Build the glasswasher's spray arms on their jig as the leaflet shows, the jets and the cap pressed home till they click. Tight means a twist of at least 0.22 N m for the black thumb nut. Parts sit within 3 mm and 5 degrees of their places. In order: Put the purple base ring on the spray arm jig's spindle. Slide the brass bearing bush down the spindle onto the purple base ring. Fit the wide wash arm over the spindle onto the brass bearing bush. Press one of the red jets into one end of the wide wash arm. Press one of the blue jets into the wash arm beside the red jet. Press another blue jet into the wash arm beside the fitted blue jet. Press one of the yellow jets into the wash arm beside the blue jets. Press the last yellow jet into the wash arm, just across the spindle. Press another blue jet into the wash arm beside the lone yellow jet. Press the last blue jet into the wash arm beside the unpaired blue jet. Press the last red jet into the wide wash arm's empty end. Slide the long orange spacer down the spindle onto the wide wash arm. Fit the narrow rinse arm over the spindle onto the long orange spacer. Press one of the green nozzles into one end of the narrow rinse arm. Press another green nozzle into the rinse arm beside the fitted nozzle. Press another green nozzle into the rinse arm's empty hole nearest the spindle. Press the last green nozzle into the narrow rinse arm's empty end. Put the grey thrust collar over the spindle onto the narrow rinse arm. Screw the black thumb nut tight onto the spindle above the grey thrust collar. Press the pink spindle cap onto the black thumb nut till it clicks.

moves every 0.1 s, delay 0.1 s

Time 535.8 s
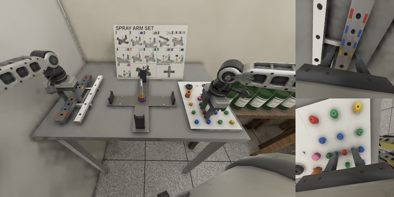C546 R568607325500600500500500400042e623535281 L410607343499600501400499496058e407540272 E480546

L500499500500500500460
L500500500500500500490
L500494500500499500490
L500483500500498500490
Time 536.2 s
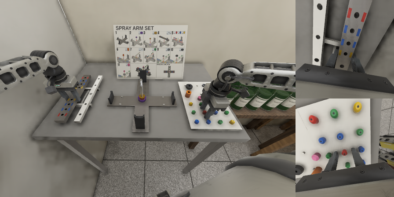C546 R568607325500600500500500400042e623535281 L410607343499600501400499496040e407540271 E480546

L507470500500491500500
L520462498501480500500
Re500500499 L535459498501468500500e499477500
L546460497500460500500e506475503
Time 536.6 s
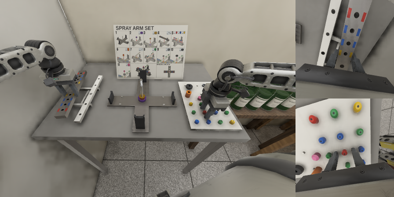C546 R568607325500600500500500400042e623535281 L413596343499600500402499481040e406535271 E480546

L552463496500454500500
L553466496500451500500
L547471497500449500500
L537479499500447499500e517487509
